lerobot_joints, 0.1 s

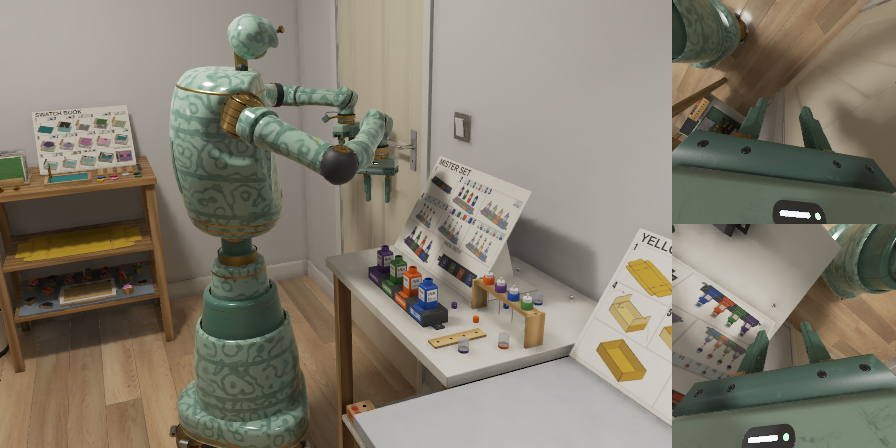R joints 71 46 -69 117 119 -124 47, 420 -200 168, 1 0 -100, -89 46 -1, 46. L joints 68 73 -67 110 117 -108 25, 418 385 161, 0 -1 -100, 71 71 -1, 46. Torso joints 361. Base. Camera 85 -1880 691, 12 94 -33, 99 -13 -3
{"right_j1.pos": 71.4, "right_j2.pos": 46.2, "right_j3.pos": -68.7, "right_j4.pos": 116.5, "right_j5.pos": 118.9, "right_j6.pos": -124.2, "right_j7.pos": 46.6, "right_grip.pos": 42, "left_j1.pos": 68.2, "left_j2.pos": 72.6, "left_j3.pos": -66.7, "left_j4.pos": 109.8, "left_j5.pos": 116.5, "left_j6.pos": -108.4, "left_j7.pos": 25.5, "left_grip.pos": 42, "t1.pos": 361.0, "forward.pos": 0.0, "left.pos": 0.0, "turn_left.pos": 0.0}

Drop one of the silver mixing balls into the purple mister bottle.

{"right_j1.pos": 80.9, "right_j2.pos": 48.6, "right_j3.pos": -78.4, "right_j4.pos": 118.4, "right_j5.pos": 118.2, "right_j6.pos": -115.4, "right_j7.pos": 43.9, "right_grip.pos": 42, "left_j1.pos": 66.1, "left_j2.pos": 73.5, "left_j3.pos": -62.7, "left_j4.pos": 111.7, "left_j5.pos": 117.3, "left_j6.pos": -110.2, "left_j7.pos": 26.9, "left_grip.pos": 42, "t1.pos": 337.4, "forward.pos": 0.2, "left.pos": 0.3, "turn_left.pos": 0.0}
